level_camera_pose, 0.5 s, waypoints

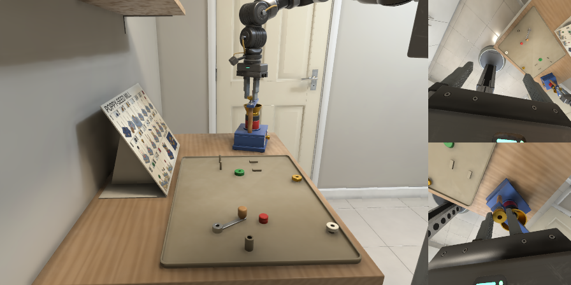R 139 196 1069, 0 100 0, -70 0 72, 29. L 240 -157 423, 0 100 0, -51 0 86, 110. Base. Camera 1275, 0 34 94, 100 1 0
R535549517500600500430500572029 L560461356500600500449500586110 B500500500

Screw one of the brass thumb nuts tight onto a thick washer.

R535551517500600500430500572017
